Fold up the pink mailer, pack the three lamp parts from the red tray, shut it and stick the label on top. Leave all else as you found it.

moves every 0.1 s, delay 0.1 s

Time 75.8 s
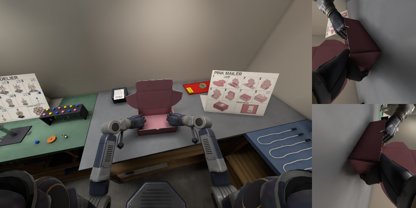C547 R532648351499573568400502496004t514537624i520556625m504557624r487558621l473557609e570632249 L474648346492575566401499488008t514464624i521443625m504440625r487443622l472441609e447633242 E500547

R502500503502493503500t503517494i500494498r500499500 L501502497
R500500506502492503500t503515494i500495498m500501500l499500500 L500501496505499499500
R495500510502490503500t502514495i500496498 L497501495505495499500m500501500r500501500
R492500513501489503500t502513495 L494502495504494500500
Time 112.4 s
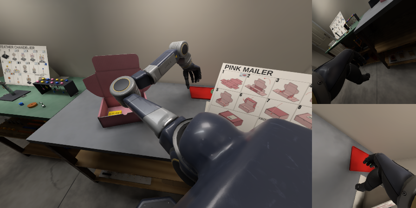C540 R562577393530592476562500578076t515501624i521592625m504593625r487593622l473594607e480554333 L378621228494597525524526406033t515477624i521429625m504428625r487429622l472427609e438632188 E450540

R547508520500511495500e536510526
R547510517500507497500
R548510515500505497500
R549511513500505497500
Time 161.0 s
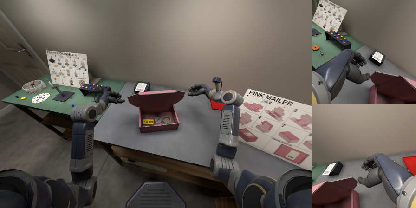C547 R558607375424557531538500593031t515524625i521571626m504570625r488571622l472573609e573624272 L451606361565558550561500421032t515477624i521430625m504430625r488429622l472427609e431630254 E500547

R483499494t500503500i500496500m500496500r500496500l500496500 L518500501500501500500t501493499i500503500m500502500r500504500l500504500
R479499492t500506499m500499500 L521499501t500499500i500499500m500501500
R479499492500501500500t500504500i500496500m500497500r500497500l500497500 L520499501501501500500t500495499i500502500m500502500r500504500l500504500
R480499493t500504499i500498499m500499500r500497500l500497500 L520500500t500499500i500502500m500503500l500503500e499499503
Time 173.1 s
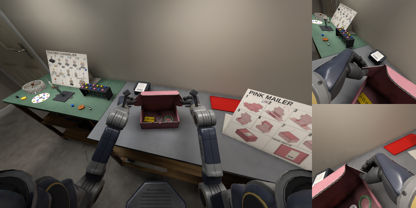C547 R543610360447558562576500565000t515539624i521552625m504553625r488552622l473551609e558632251 L470609359549557565580501439000t515461624i520450624m504445625r486446623l472448610e436630256 E500547

R498498500m500493497 L502499499499493499500r502507497
R496497501500502500500r500496498 L506499498499488500500
R493497501 L509499497500487500500
R491497499500502500500 L511499496501489499500
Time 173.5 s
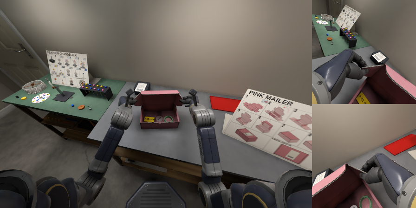C547 R542609361448558563577500564000t515540624i520553625m504553625r488551621l473551609e558632253 L471609359541558571586501450000t515461624i520449624m505446625r487447622l472448610e437629261 E500547

R490498498500503500500 L513498496501493499500
R489498497500504501500i500486493 L514498495500495499500e502495515
R489499496500503501500 L514499494t502475488i500514493r500503499e501496512
R489500496500502500500 L515501494
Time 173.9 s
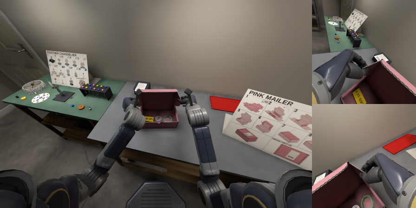C547 R538609360451558566580500560000t516540624i519554625m504552625r488550620l473551609e558632253 L476608357533557575592500460000t517459624i520446625m505447624r488451621l472448610e439628267 E500547

R489501495500502500500i501484493r500500501 L515501496500502500500
R488501496 L514501497500503500500t498475488i496513495m500503499r500501500
R490501497500499501500t501524489i500484493r500499500 L511501498500504500500
hold
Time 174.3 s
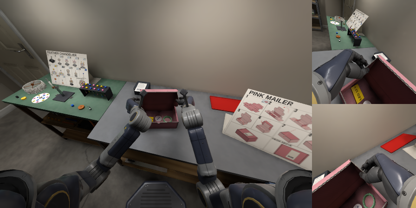C547 R536609359455558568583499556000t518541624i523556626m504553625r488549621l473551609e557632253 L480609356532557575592500461000t519459624i522443626m504447624r488452620l472448610e440627268 E500547

Lt498477489i499517493m500506498
Rt498523489i499482492
R494500499500498501500
R492500498500503501500i499483493 L504501499500507500500
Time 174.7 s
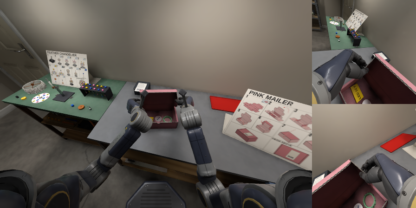C547 R535609359455558568583500555000t518541623i522556625m504553625r488548620l473551609e557632254 L480609356532557576592501460000t518459624i519443626m504446624r488453620l472448610e440627268 E500547

R489501497500508501500 L503501499500512500500
R487501497500510501500 L503501498499514499500t497477489
R487501498500509500500 L504501498499513499500
R490500499500504500500t497522490m500492496 L505501499500510499500
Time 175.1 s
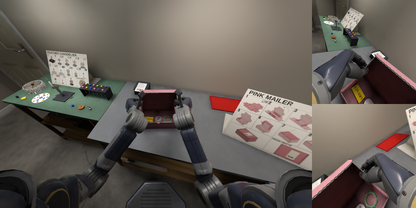C547 R534609358466558574591500542000t518541623i521556626m504553625r488548620l473551609e556631258 L480609356541557571586501450000t517459624i519443626m504446625r488453620l472448610e438629263 E500547

hold
hold
R494505494t497521490i499484493 L509506493499503499500t496478490m501506497
R494509488t496519491i499484494m501493496 L510511487499502499500t495480491i501516494
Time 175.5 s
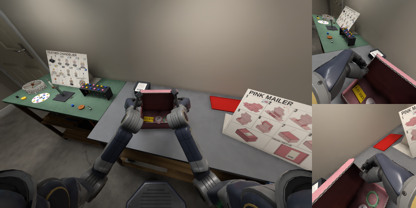C547 R533609358469558576592499538000t518541623i521557626m503553625r488548620l473551609e555631257 L479609356543557570585502447000t517459624i519443626m504446625r488453620l472448610e438630260 E500547

R494514485t496517493i499485495m501494497 L509517484t496481492m501505498
R495517485500495501500t495516493i498485495 L508521484t496483492i500516494
R497520485500493501500 L507524485499503499500t496483493i499515495m500505498
R499521488499491500500t496516493i498485494m501496498 L505524487499502499500
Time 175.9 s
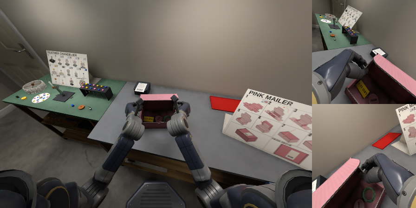C547 R533615352467557575591500541000t516540624i522558626m503552625r488548620l473551609e557633246 L480615350542557571585502448002t514460624i521442626m505445625r488453620l472448610e443633247 E500547

R500522490499491500500 L503525490
R501521491499492500500 L501523493t499483493r500499500
R499514495499494500500 L501515495
R497506498 L503507498
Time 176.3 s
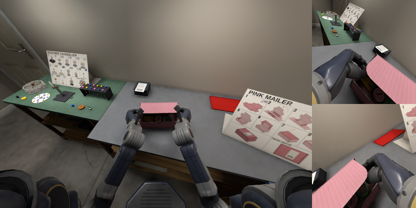C547 R534623348460557572587499549001t514539624i521557626m504553625r488548620l473551609e557633234 L479624346542556571586501448002t512461624i522442626m504446625r488452620l472448610e449633234 E500547

Lt501482493m500504498
L503503500
Lt501486495i499511496m500503499
Rt500517494m500496498 L502503500t500495499i500504499m500501500
L500503500t500501500i500499500m500499500r500499500l500499500
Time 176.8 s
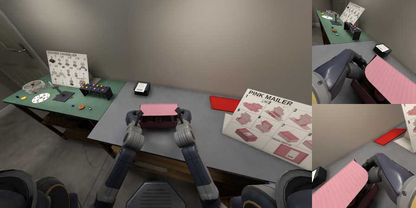C547 R534623348460557572587499549001t514539624i521557626m504553625r488548620l473551609e557633234 L479624346542556571585501448002t513461624i522442626m504446625r488452620l472448610e449633233 E500547

L499502500t500502500i500498500m500497500r500498500l500497500
L498502500t499503500i500497500m500496500r500496500l500496500
Ri499485494 Lt499504499i500497499m500495500r500495500l500495500
L499500498t501512500i499490499m500488500r500484501l500485500
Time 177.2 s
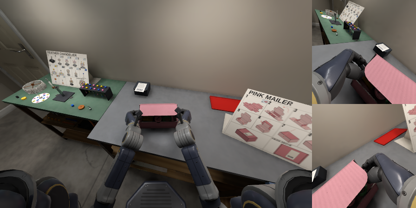C547 R533623348459557571587499550001t514539624i521557626m504553625r488548620l473551609e557633234 L478625346543557570585501447008t513464625i522439626m504443625r488450620l472445610e450633232 E500547

L498499490i499489499r500486501l500488500
L496499483t502508500i499491498m500492500
L494499480i500498500r500493500l501494499e520492468
L493499480499500502500i500502500
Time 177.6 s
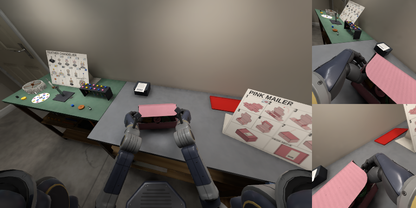C547 R533623348459557571586500550000t514539624i522556625m504552625r488548620l473551609e557633234 L477625341544557569584500446030t514475624i521427624m504432625r488435621l472432610e456631222 E500547

L489496486492504510500i500503501
Rt501517493i498486494 L487494491485510518500l500499500
L486492496481513522500i500501500
L488491499481514522500i500501500
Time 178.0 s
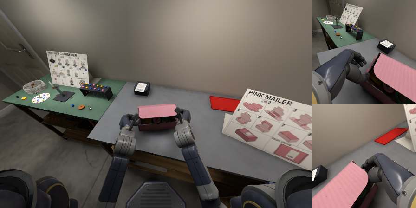C547 R533623348459557571586500551000t514539624i522555625m504552624r488548620l473551609e557633234 L472624335537575555578507438030t515476624i521430625m504431625r488431621l473428609e451633232 E500547

L492488504487519519500
L497486509492524515500
L500483514494528513500
L503480517495530512500
